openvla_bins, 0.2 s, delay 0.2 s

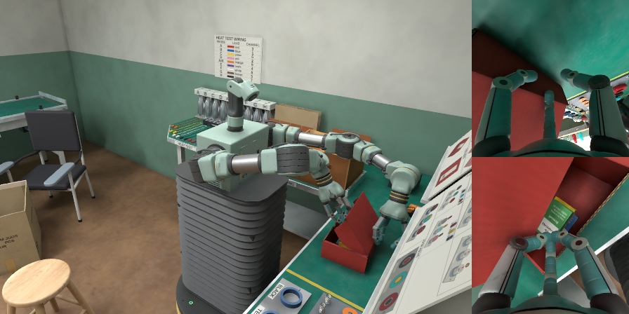R 400 231 1207, 45 89 4, -67 31 67, 0, tips 0 -6 146, 6 5 148, -7 5 148. L 524 298 1140, -24 96 11, 74 25 -63, 43, tips 0 28 146, 23 -20 147, -25 -17 147. Base. Camera 801, 1 -91 -41

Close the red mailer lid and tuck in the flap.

127 128 128 128 128 128 0 128 127 128 128 129 128 128 128 128 128 128 128 128 128 128 77 128 128 128 128 130 128 128 129 128 128 128 128
